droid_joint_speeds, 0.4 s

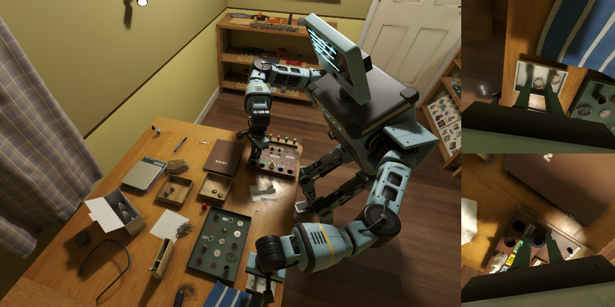R joints 138 17 -101 96 101 -82 63, 508 -32 55, 1 -1 -100, 24 -97 1, 29. L joints 124 46 -88 52 88 -89 65, 651 466 16, 1 0 -100, 85 -52 0, 26. Torso joints 260. Base. Camera 806 665 843, -17 -67 -72, -97 25 0

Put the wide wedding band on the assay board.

[0.00, 0.00, 0.00, 0.00, 0.00, 0.00, 0.00, 0.77, 0.00, -0.01, 0.00, 0.00, 0.00, 0.00, 0.00, 0.86, 0.000, 0.000, 0.000, 0.000]
